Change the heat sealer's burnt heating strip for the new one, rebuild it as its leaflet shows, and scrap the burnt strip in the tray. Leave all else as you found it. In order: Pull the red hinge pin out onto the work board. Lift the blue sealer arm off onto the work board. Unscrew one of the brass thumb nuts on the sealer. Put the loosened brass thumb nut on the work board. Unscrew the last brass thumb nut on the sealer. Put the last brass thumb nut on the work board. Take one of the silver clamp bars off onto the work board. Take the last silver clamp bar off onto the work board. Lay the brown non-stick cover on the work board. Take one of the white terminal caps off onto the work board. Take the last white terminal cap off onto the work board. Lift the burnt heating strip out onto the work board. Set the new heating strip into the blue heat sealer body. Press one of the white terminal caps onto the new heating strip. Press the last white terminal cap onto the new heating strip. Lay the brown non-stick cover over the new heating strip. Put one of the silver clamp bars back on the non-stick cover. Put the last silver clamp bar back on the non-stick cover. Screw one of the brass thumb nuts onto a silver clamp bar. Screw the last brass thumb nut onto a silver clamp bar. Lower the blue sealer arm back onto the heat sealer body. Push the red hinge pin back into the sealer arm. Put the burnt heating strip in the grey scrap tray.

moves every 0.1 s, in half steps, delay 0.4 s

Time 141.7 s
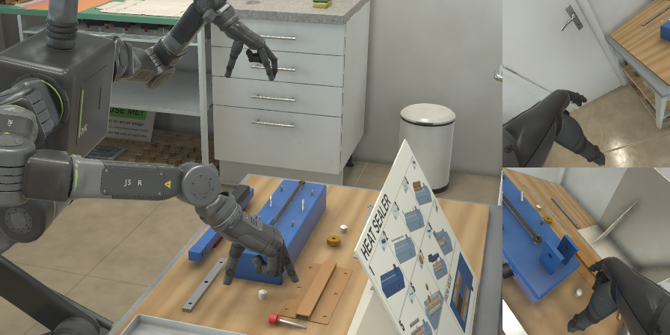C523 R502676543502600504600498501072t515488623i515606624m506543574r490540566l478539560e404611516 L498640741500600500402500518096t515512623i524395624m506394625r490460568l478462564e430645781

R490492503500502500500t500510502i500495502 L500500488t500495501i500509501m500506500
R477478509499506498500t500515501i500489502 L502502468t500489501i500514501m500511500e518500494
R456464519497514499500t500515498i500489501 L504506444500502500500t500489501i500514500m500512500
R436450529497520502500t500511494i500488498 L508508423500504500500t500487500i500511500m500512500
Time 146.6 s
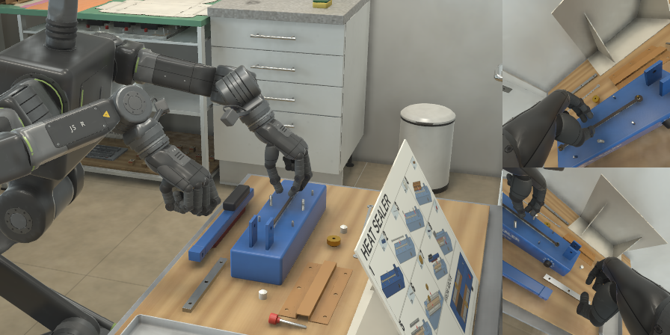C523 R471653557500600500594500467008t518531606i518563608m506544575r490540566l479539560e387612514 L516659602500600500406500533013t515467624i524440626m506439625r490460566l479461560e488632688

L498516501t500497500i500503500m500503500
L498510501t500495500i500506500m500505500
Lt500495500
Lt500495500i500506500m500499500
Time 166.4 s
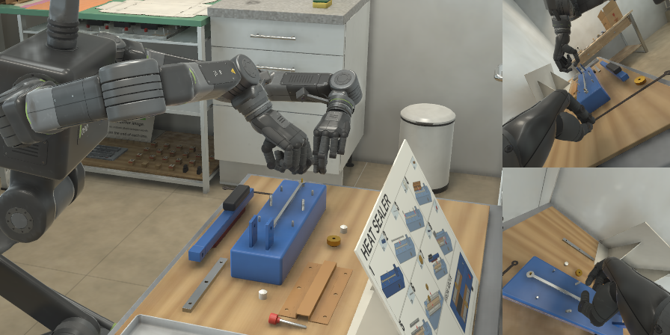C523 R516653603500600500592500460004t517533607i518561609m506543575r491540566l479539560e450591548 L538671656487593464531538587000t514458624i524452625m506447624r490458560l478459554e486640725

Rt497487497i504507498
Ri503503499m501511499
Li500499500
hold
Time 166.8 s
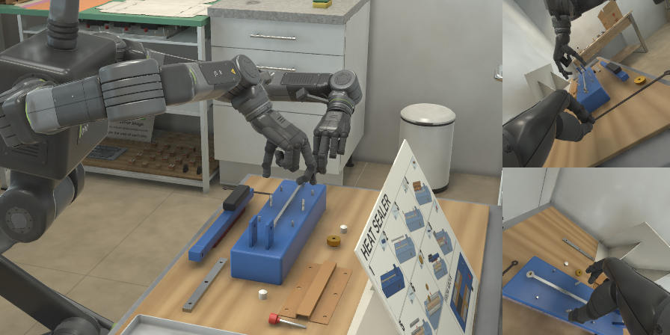C523 R516653603499600500592501460083t518497625i521602625m505587626r491540566l479539560e450591548 L538671656487593464531538587000t514458624i524452625m506447624r490458560l478459554e486640725

hold
R504500500499498498500t500510502i500495501m500494500
R513502499499494498500t500516502i500489501m500489500
R519506500500492500500t500515501i500490500m500488500
R519508500500492500500t499511500m500488500
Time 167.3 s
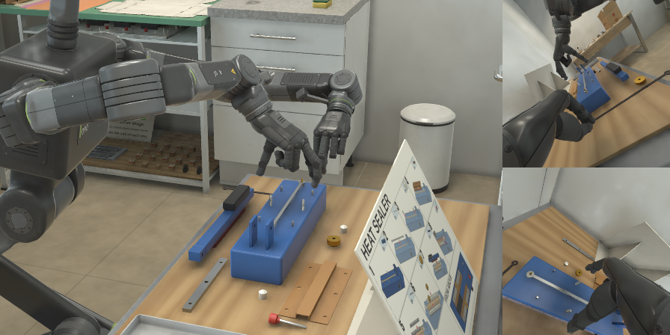C523 R516653603500600500592501460096t515487623i524604625m506606625r491540566l479539560e450591548 L538671656487593464531538587000t514458624i524452625m506447624r490458560l478459554e486640725

R519508500500490500500t499509500i500494499m500488500
R523510500500488500500t500512500i500490500m500488500
R531512501502486499500t500512500i500489500m500488500
R533514501502484499500t500509500i500489500m500488500
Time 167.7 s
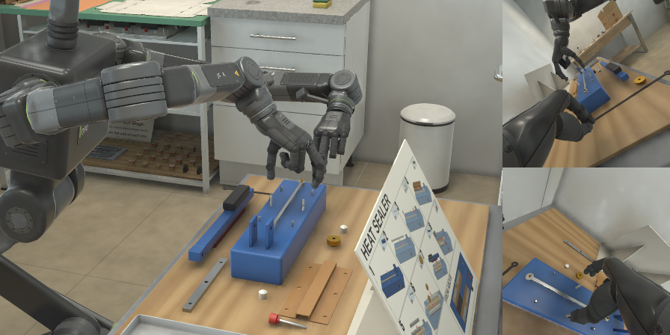C523 R519654603500600500593500463076t516503625i524592626m506595625r491540566l479539560e450592548 L538671656487593464531538587000t514458624i524452625m506447624r490458560l478459554e486640725

R536514502501484497500t500509500i500489500m500488500
R535514500499484498500t500509500i500488500m500488500
R535516500499484498500t500508500i500494500m500495500e514516512
R535518500500484500500t500504500i500494500m500496500e512512512 Li501498500
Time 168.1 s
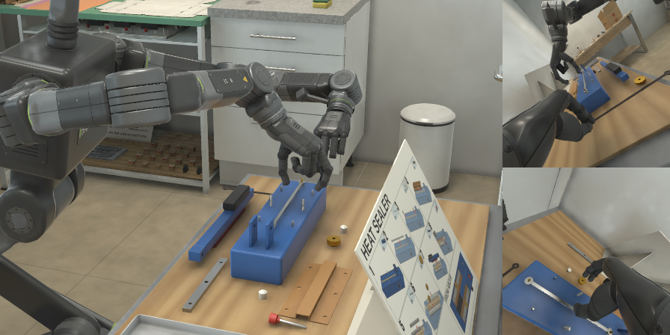C523 R525657604500600500596500471050t515516625i524582626m506580626r491540566l479539560e452594549 L538671656487593464531538587000t514458624i524452625m506447624r490458560l478459554e486640725

R533520501500484500500t500503499i500497499m500497499e514518512
R533520501500484500500t501509497i500493498m500494498r499500498l500500498e513522511
R531524501501486497500t500501500i500498500m500499500r499500500l500500499e513522511
R528526500501488497500l500500501e513524511
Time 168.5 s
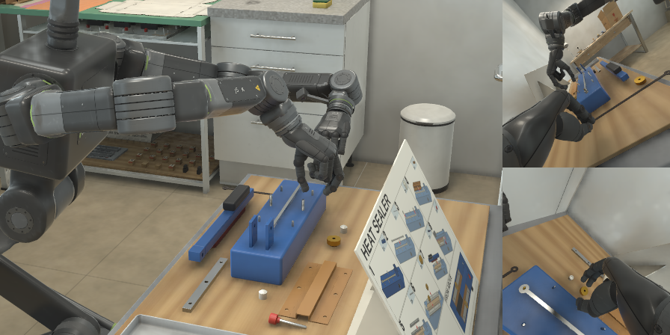C523 R532660604500600500598500482029t515526625i524570626m506568626r491540566l479539560e454598550 L538671656487593464531538587000t514458624i524452625m506447624r490458560l478459554e486640725

R522530501502490499500l500500501
R519530500500490500500m500501500r500500501
R519526500500492500500
R516524500499492498500
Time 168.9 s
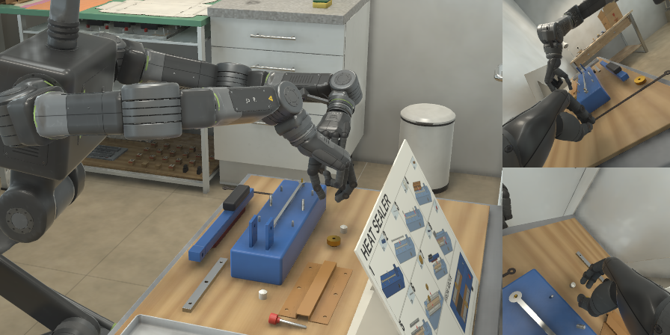C523 R539665604500600500600500492020t515530624i524565625m506564625r490540565l479539559e456601552 L538671656487593464531538587000t514458624i524452625m506447624r490458560l478459554e486640725

R512520500
R506518499500496500500
R504516500
R504514500502498499500
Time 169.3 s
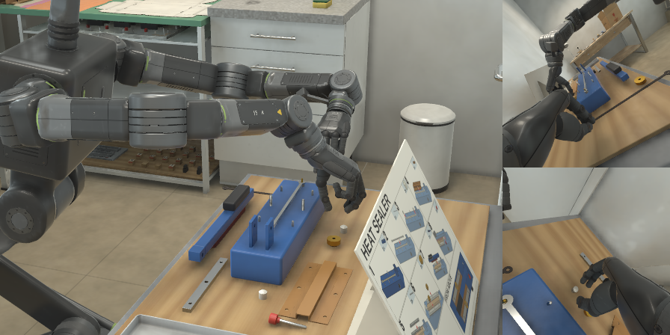C523 R543671604500600500600500498024t515528625i524566626m506566625r490540566l478539560e458606554 L538671656487593464531538587000t514458624i524452625m506447624r490458560l478459554e486641725

hold
hold
hold
hold
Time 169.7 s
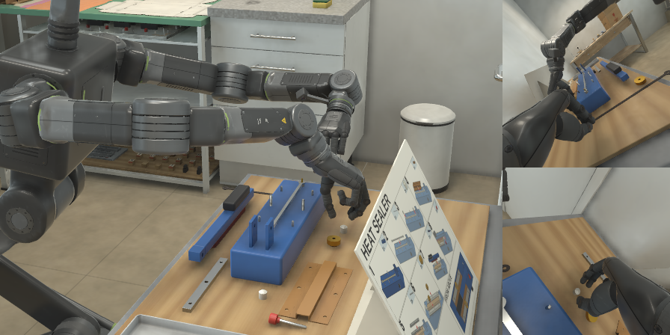C523 R545674604500600500600500500024t515528625i524566626m506566625r490540566l478539560e459608555 L538671656487593464531538587000t514458624i524452625m506447624r490458560l478459554e486641725

hold
R498510501 Li500499500
R500522500498498501500
R500528500
R500522500t500504500i500497500m500498500
R498518501t500506500i500494500m500495500
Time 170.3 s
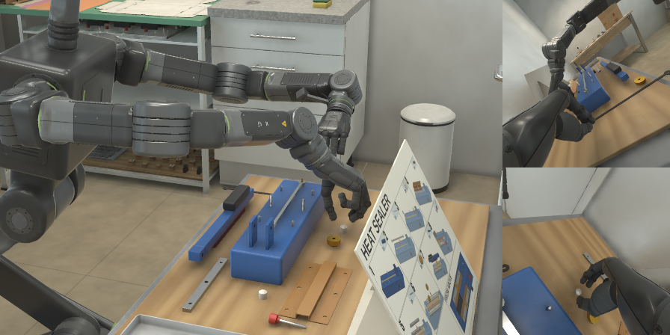C523 R545675604500600500600500501024t515528625i524566626m506566625r490540566l478539560e459609555 L538671656487593464531538587000t514458624i524452625m506447624r490458560l478459554e486641725

R497512499t500506500e503504505
R497506499t500506500i500494500m500495500
Rt500505500i500494500m500495500
Rt500506500i500494500m500495500 Li500498500
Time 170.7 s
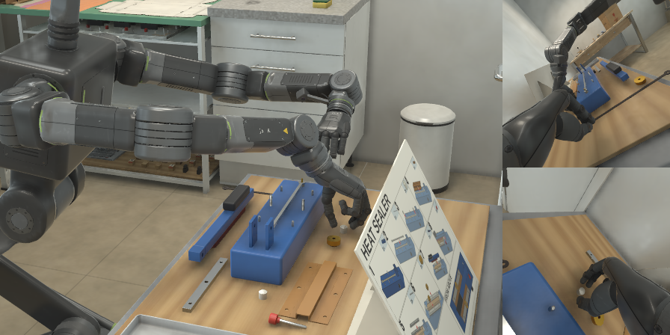C523 R545680604500600500600500502023t515528625i524565626m506566625r490540566l478539560e460612556 L538671656487593464531538587000t514458624i524452625m506447624r490458560l478459554e486641725

Rt500502499i500497499m500499500
Rt501508497i499497498m500498498r500500499l500500499
Rt502514495i498494497m500495497r500500497l501500497
Rt502518493i498493497m500493496
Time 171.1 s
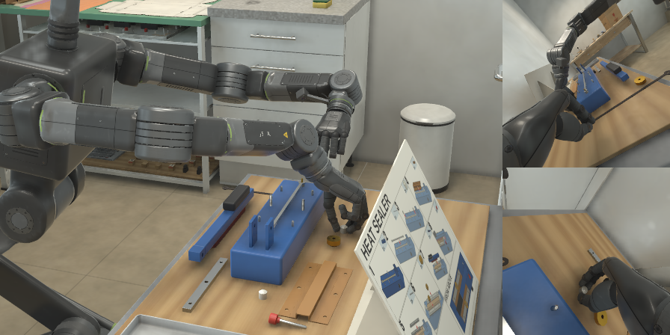C523 R545682604500600500600500501010t515534625i524558626m506560625r490540566l478539560e460612556 L538671656487593464531538587000t514458624i524452625m506447624r490458560l478459554e486641725

Rt502517494r500500497
Rr500500497l501501497
R498488501t502515495i499492497m499493497 Li501498500
R497474502r500500497
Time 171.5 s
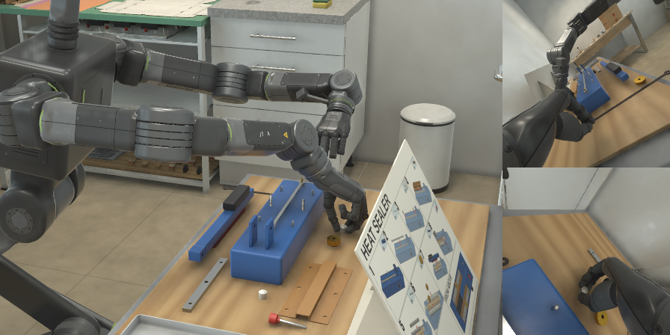C523 R545682604500600500600500501007t515536625i524557625m506559625r490540565l478539559e461612556 L538671656487593464531538587000t513458624i523452625m506447624r490458560l478459554e486641725

R490454511r500501497l500500498
R478436522
R471424533r500501497l500500498e495456503
R466420541e495450508
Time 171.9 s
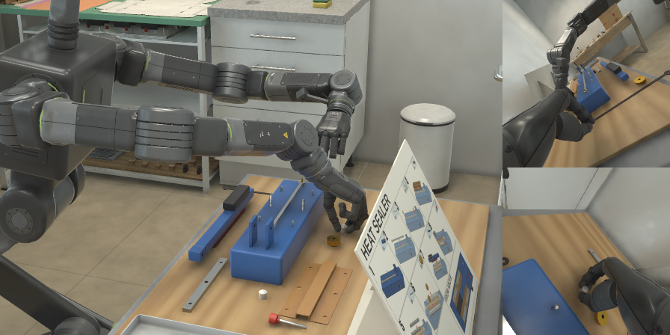C523 R545682604499600500600501502006t515537624i524557625m506559625r490540561l479540555e460612556 L538671656487593464531538587000t513458624i523452625m506447624r490458560l478459554e486641725

R470434536
R477456528r500501499l500501499
R481474523
R473482530
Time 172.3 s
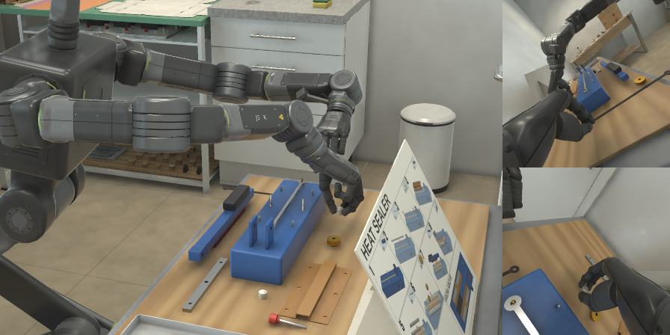C523 R542671608500600500600500502005t515537624i524556625m506559625r490541558l479540553e459606555 L538671656487593464531538587000t513458624i524452625m506447624r490458560l478459554e486640725

R470482536r499502499l500501499
R471486533
R474492531
R473494532
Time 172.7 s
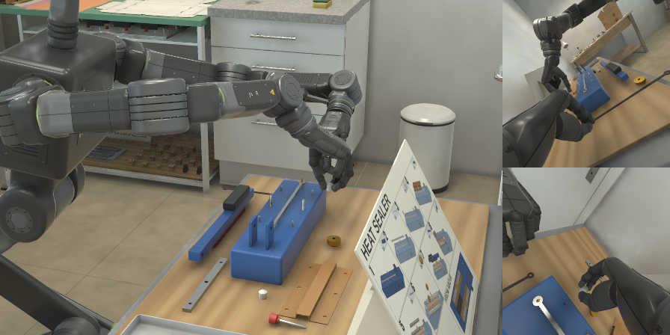C523 R538662614500600499600500501005t515537624i524556625m506559625r490541556l478541552e459600557 L538671656487593464531538587000t513458624i524452625m506447624r490458560l478459554e486640725

R474494531
R475494529
R478496525
R478496522e504488514
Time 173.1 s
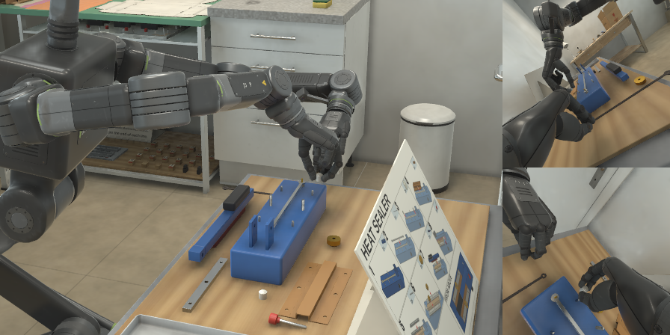C523 R533660620500600500600500502005t515537624i524556625m506559625r490543556l478542551e459598558 L538671656487593464531538587000t513458624i524452625m506447624r490458560l478459554e486640725

R482498520e504494511
R484502516e504496511
R488506512e503502505
Re503502505
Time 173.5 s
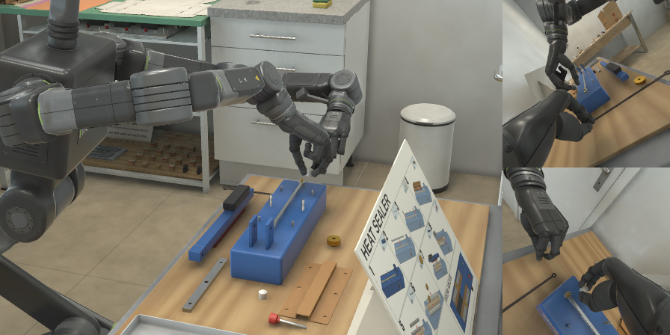C523 R528659626500600500600500501005t515537624i524556625m506559625r490543556l478542551e460597560 L538671656487593464531538587000t513458624i524452625m506447624r490458560l478459554e486640725

hold
hold
hold
hold
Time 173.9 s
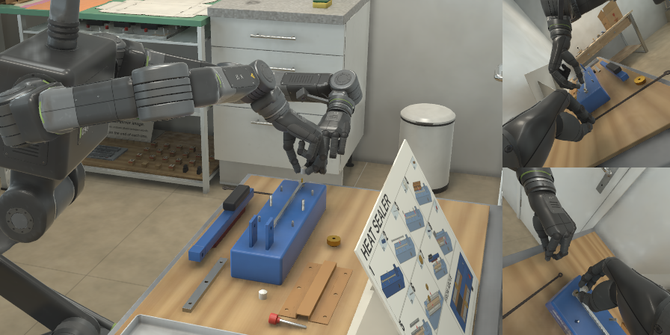C523 R525660630500600500600500501005t515537624i524556625m506559625r490543556l478542551e460596562 L538671656487593464531538587000t513458624i524452625m506447624r490458560l478459554e486640725

R496502498503500498500
R495508499508502498500
R495514499
R496514498
R499514498502500499500
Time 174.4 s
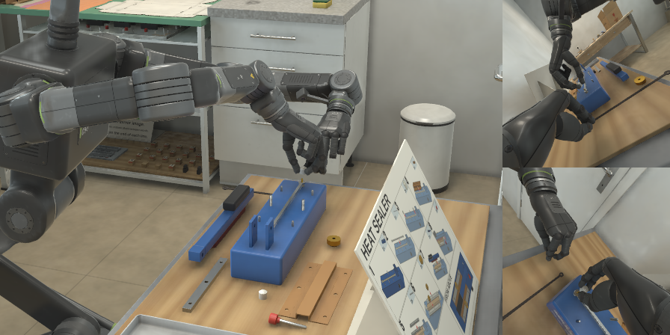C523 R525660630500600500600500502005t515537624i524556625m506559625r490543556l478542551e460596562 L538671656487593464531538587000t513458624i524452625m506447624r490458560l478459554e486641725

R497514499
R497510499
R497504499
hold
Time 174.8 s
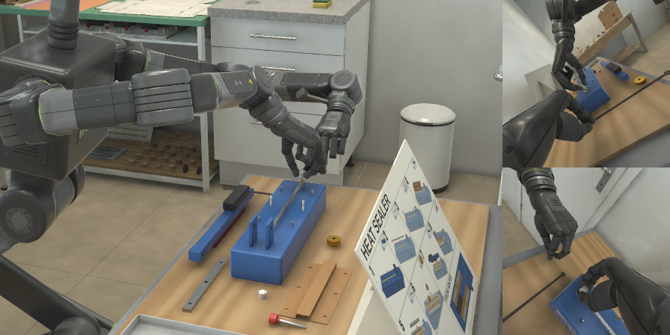C523 R525662630501600503600499501005t515537624i524556625m506559625r490543556l478542551e460598560 L538671656487593464531538587000t513458624i524452625m506447624r490458560l478459554e486641725

hold
R497496499t501511497i498494498m500494498
Rt500504499i499498499m500498499
R497494499t500499500i500501500m500501500
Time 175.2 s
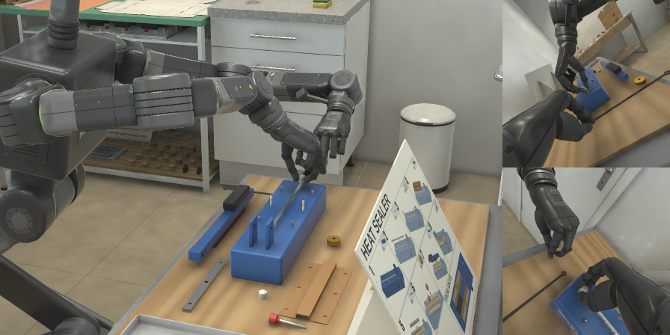C523 R525665630501600504600499501005t515537624i524556625m506559625r490543556l478542551e460600560 L538671656487593464531538587000t513458624i524452625m506447624r490458560l478459554e486641725

R499492498i500501500
R499488498496500500500t500499500i500502500m500502500 Li500499500
R500484500492500502500t500498500i500502500m500502500
R500482500i500503500m500503500
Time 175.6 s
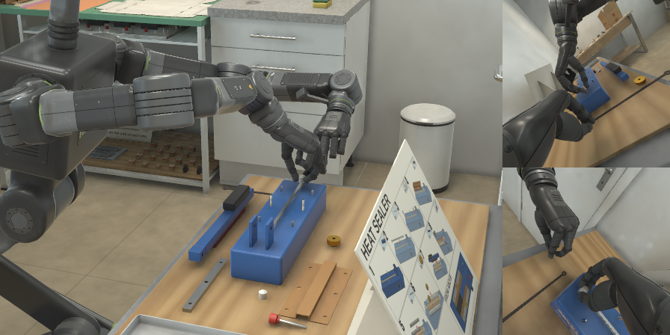C523 R525665630501600504600499501006t515537624i524556625m506559625r490543556l478542551e460600560 L538671656487593464531538587000t513458624i524452625m506447624r490458560l478459554e486641725

R500482500t500503500i500498500m500498500r501497510l501497509
R499484498t500506500i499496500m500496500
Rr500498509
Rt500505500i500495500m500496500
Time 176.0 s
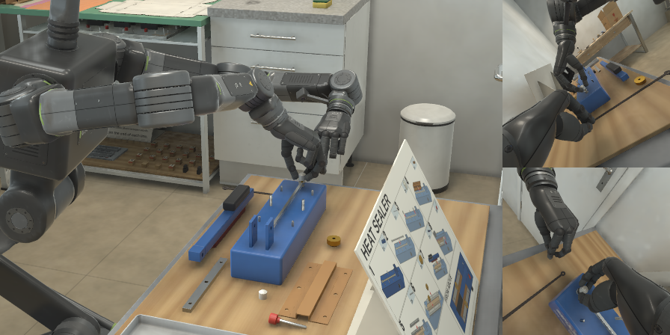C523 R525663630500600501600500501011t515535625i524559625m506562625r490543556l478542551e461598561 L538671656487593464531538587000t513458624i523452625m506447624r490458560l478459554e486641725

R497500499t500505500i500495500m500496500
R497502499i500495500m500496500 Li501498500
R497504499m500496500
R497508499m500496500
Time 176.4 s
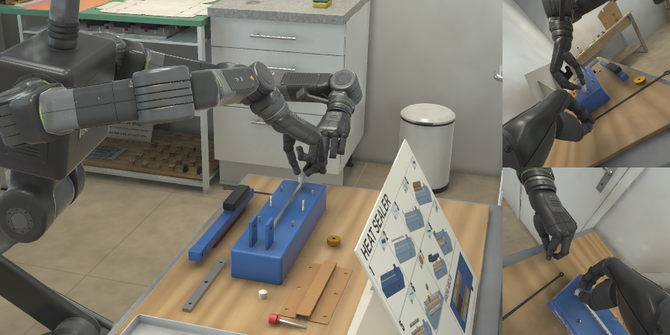C523 R525660630500600500600500501004t515539625i524556625m506559625r490540565l479539559e460597562 L538671656487593464531538587000t513458624i523452625m506447624r490458560l478459554e486641725

R497510499m501500500
R497514499t501507498i499496499m500499499r500500499l500500499
R497516499t502513496i498494498m500496498r500500497l501500497
R497516499t502516494i498492497m499494498
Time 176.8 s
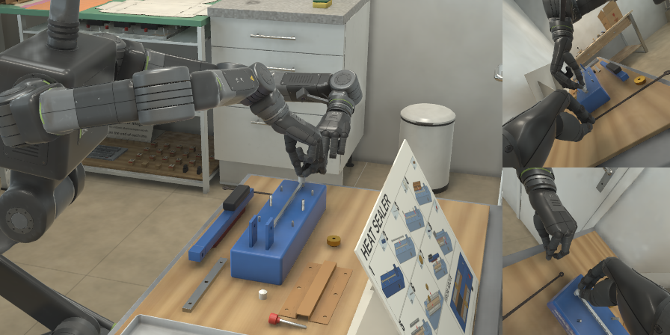C523 R525661630500600500600500501000t515542625i524552626m506554625r490540566l479539560e461597562 L538671656487593464531538587000t513458624i524452625m506447624r490458560l478459554e486641725

Rr500500497
R496510500r500500497l501500497e501500502
R496504500t502514494l500500498e501494506
R497498499t502508496i499498498m500498498r500500499l500500499e499494503
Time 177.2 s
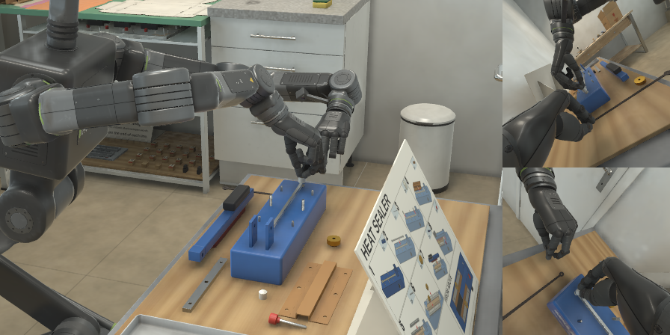C523 R525662629500600500600500501000t514543625i524551626m506554624r490540565l479539559e461598561 L538671656487593464531538587000t513458624i524452625m506447624r490458560l478459554e486640725

R497494499t501495499i500508501m501505500r500500502l500500502
R496492500t501487501i501512501m501510501r500501504
R496490500t501486501i502512501
R497494499i500507500m500506501r500500502l500500502
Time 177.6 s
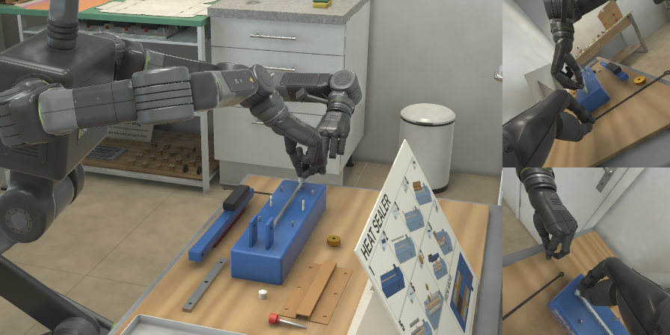C523 R525662630500600500600500501000t514545624i524550625m505553625r490540561l479539555e461597562 L538672656487593464531538587000t513458624i524452625m506447624r490458560l478459554e486641725

R497500499r500500502
R497510499l500500502
R497516499
R497516499
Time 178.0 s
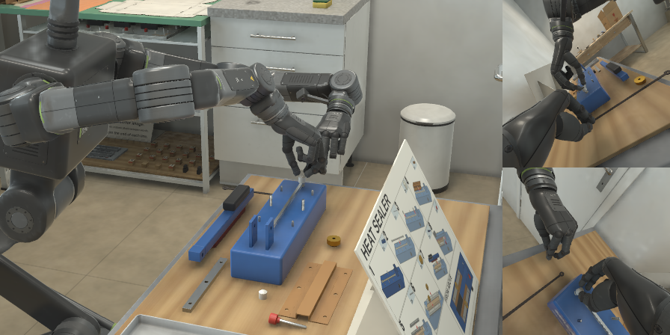C523 R525661630500600500600500501011t515535624i525560626m506561625r490540564l479539557e460597562 L538671656487593464531538587000t513458624i524452625m506447624r490458560l478459554e486640725

R497512499t500503500i500496500m500497500
Rt500505500i500493500m500494500
R497504499
Rt500504500i500493499m500494499
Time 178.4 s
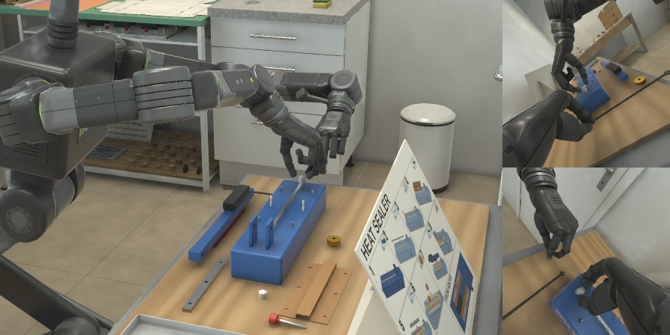C523 R525663630500600500600500501018t515530624i524563626m506563626r490540566l479539559e461598562 L538671656487593464531538587000t513458624i524452625m506447624r490458560l478459554e486640725

R497502499t500504500i499499499m500500499
Rt500503499i499496499m500497499r500500499
R496498500t500509497i498494498m500495498r500500497l500500498
R497492499t501513495i498490497m500492497l501500497
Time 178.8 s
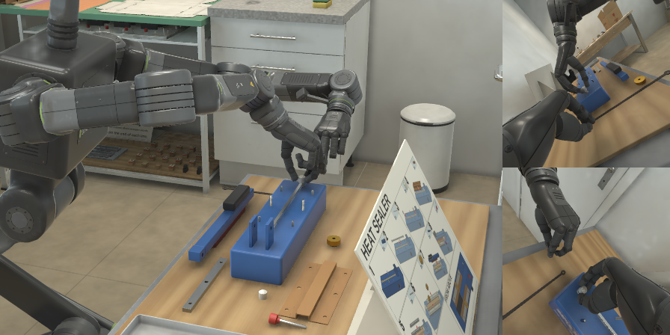C523 R525664630500600500600500501010t515534624i524559626m506559626r490540566l479539559e461599562 L538671656487593464531538587000t513458624i524452625m506447624r490458560l478459554e486640725

R497490499r500500497
R497488499r500500497l501501497
Rr500500497
Rr500500497l500500498
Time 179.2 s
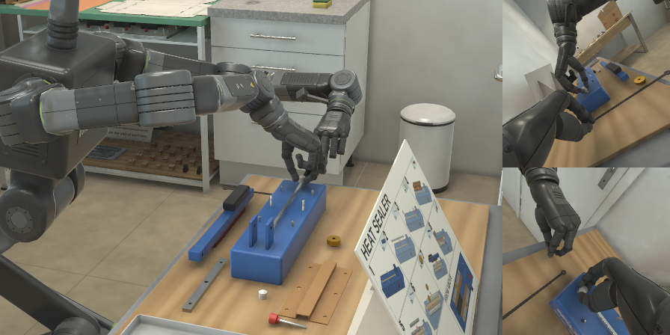C523 R525665630500600500600500501007t515536624i524557626m506558626r490540565l478539558e461599562 L538671656487593464531538587000t513458624i524452625m506447624r490458560l478459554e486640725

Rr500500497l500500498
hold
Rm499492496r500501497l500501498
hold
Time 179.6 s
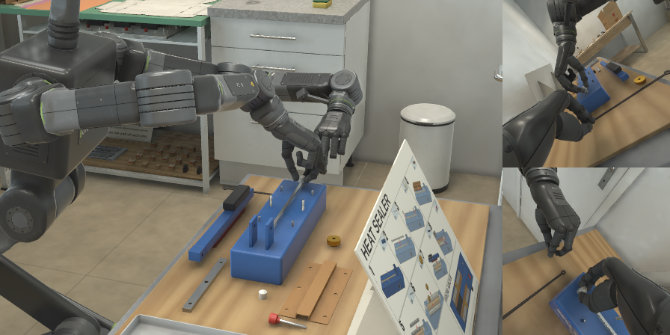C523 R525664630499600500600501501007t515536624i524557626m507558626r490540561l479540555e461599562 L538671656487593464531538587000t513458624i524452625m506447624r490458560l478459554e486640725

hold
Rt501506498i499496498m500496498
R497490499t501500500i500501500m501500500r500499501l500500501 Li500499500
Rt500499500m500501500
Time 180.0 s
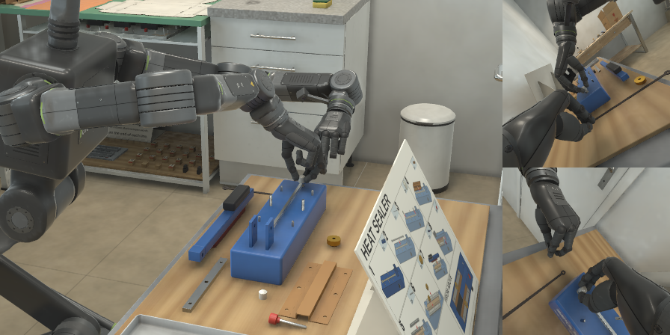C523 R525664630500600500600500501007t515536624i524557626m506558626r490541558l479540553e461599562 L538671656487593464531538587000t513458624i524452625m506447624r490458560l478459554e486640725

R496488498t500498500i500501500m500502500
R495480491t500498500i500502500m500502500
R493466481t500497500i500503500m500503500
R487462450t500493500i500509500m500506500r500500503l501499502e472478461
R477468418i500507499m500505499r500500504l501498503
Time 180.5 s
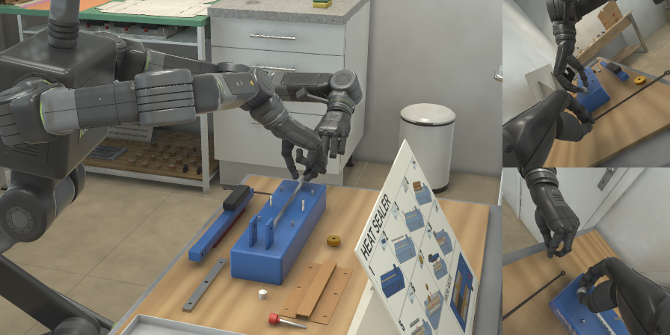C523 R525663630500600500600500501009t516535624i524558626m507559626r490540558l478540553e461598562 L538671656487593464531538587000t513458624i524452625m506447624r490458560l478459554e486640725

R470480394t499496500r500499503l501498503
R468484387500500500500r500500502l500499503
R467486385r500500502e430504416
R468484387r500500502e425500424
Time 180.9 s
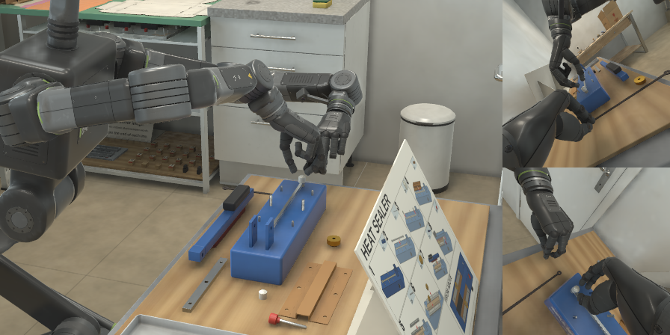C523 R524658626500600500600500501016t516532624i524562626m506563626r490540559l478540553e458595558 L538672656487593464531538587000t513458624i523452625m506447624r490458560l478459554e486640725

R468484387r500500502l500500502 Li501498500
R467484385r500500502
R467486385
R468486387r499501501l500501501
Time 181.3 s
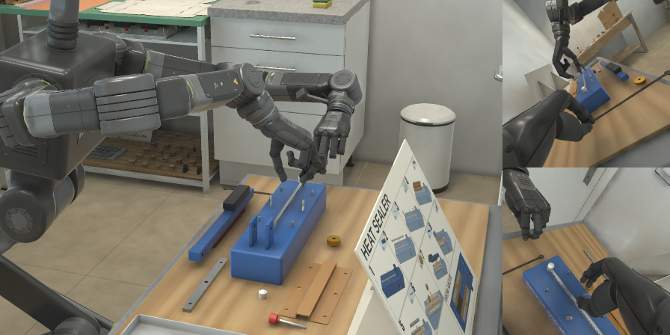C523 R519655605500600500600500501024t515528624i524567625m506566625r491540563l479538557e446595542 L538671656487593464531538587000t513458624i523452625m506447624r490458560l478459554e486641725

R472488393e427518459
R475490406e434514467 Li500498500
R480492431e452512477
R485496455e472508488
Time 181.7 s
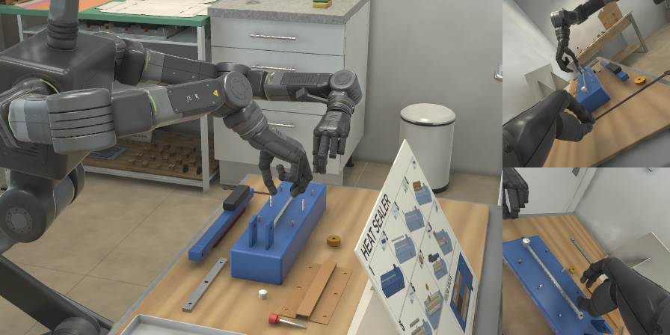C523 R513652583500600500600500501024t515528624i524567625m506566625r491540565l479538559e430598528 L538671656487593464531538587000t513458624i524452625m506447624r490458560l478459554e486640725

R488504460
R485514451
R480540435
R478564427
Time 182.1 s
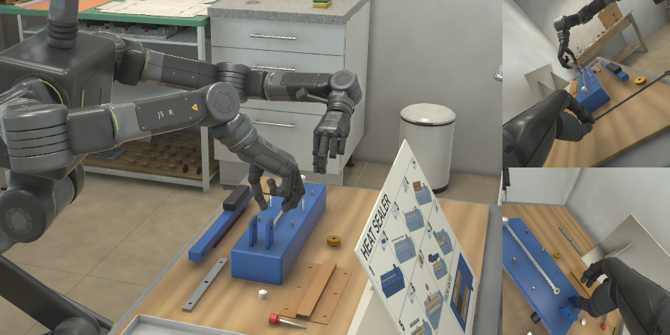C523 R508651565500600500600500501024t515528624i524567625m506566625r490541566l478539560e417601521 L538671656487593465531538587000t513458624i523452625m506447624r490458560l478459554e486640725

R480586431 Li501498500
R484592445
R488582463
R492562479e496514498
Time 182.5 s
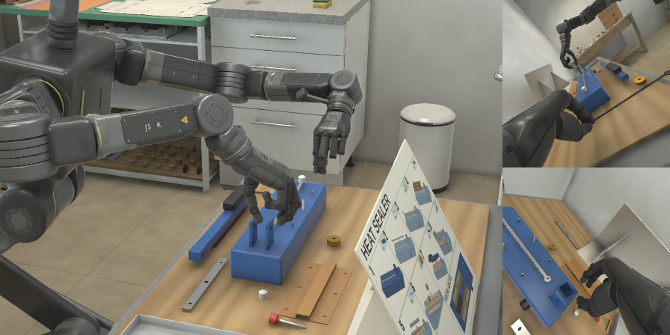C523 R506654555500600500600500501024t515528624i524567625m506566625r490541566l478539560e411604518 L538671656487593464531538587000t513458624i523452625m506447624r490458560l478459554e486640725

R498532492e505502501
hold
R499496503
R497498502
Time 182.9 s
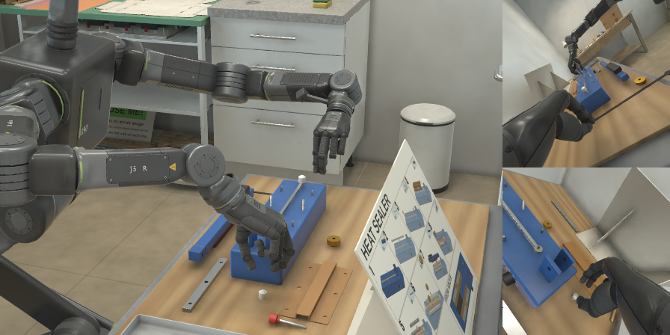C523 R502671544500600500600500501024t515528624i524567625m506566625r490541566l478539560e405611516 L538671656487593465531538587000t513458624i524452625m506447624r490458560l478459554e486640725

hold
hold
hold
hold
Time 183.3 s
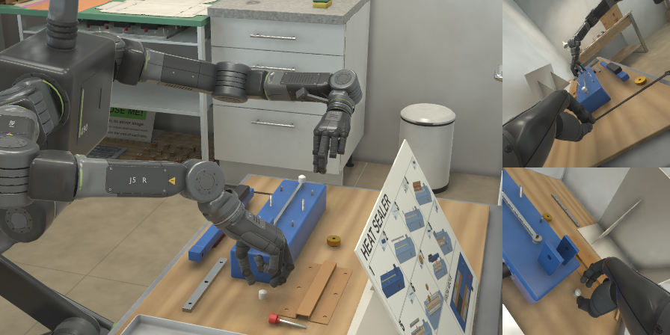C523 R502675542500600500600500501024t515528624i524567625m506566625r490541566l478539560e405612516 L538671656487593465531538587000t513458624i524452625m506447624r490458560l478459554e486640725

R499496503
R500496504
hold
R499496503
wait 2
R497508502
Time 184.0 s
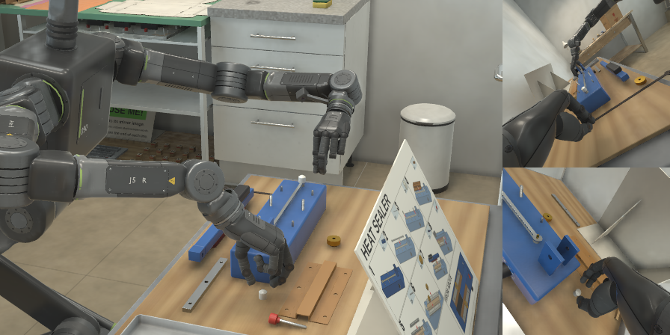C523 R502675542500600500600500501024t515528624i524567625m506566625r490541566l478539560e405612516 L538671656487593465531538587000t513458624i524452625m506447624r490458560l478459554e486640725

R496520505
R496526505
R499522503t500502500i499498500m500498500
R498518501t500504500i499496500m500495500
R498512501t500504500i500496500
R498506501t500504500i500496500m500495500
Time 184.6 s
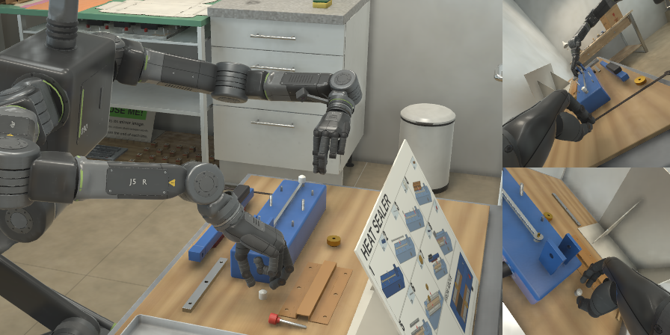C523 R502677543500600500600500501024t515528624i524567625m506566625r490541566l478539560e405612516 L538671656487593465531538587000t513458624i524452625m506447624r490458560l478459554e486640725

Rt500503500i500496500m500495500
Rt500503500i500496500m500495500
Rt500504500i500496500m500495500
Rt500499500i500496500m500500499
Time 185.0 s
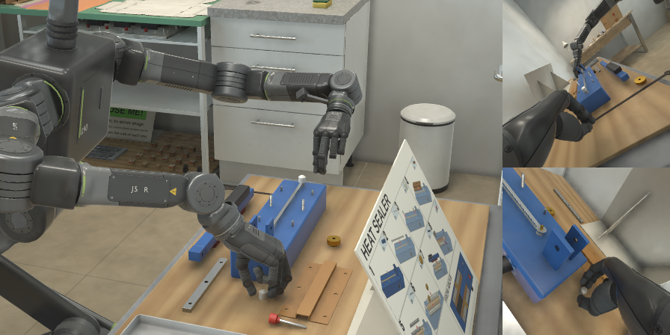C523 R502681543500600500600500501017t515531624i523564625m506562625r490541566l478539560e406613516 L538671656487593465531538587000t513458624i524452625m506447624r490458560l478459554e486640725

Ri500496500m500501499
Ri500495500
Rt500502500i500500499m500499500
Rt501507498i499499499m500497499r500500499l501500499
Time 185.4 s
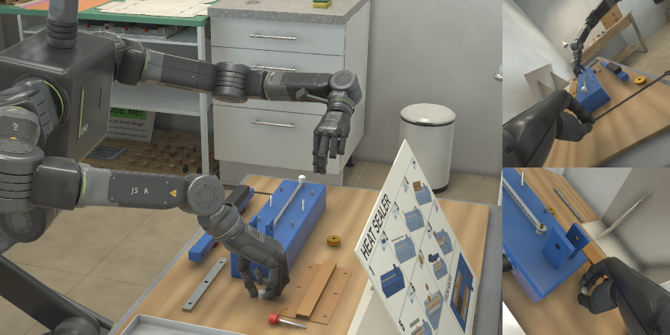C523 R502682543500600500600500501010t515533624i524559625m507558626r490541566l478539560e406613516 L538671656487593465531538587000t513458624i524452625m506447624r490458560l478459554e486640725

R499488503t501509498i499499499r500500497l501500497
R498472504i499497499m500497499
R498450508t500508498i499495499m499496499r500500497l501500497
R500430516t500509497i499494498m499495498r500500497l501500497
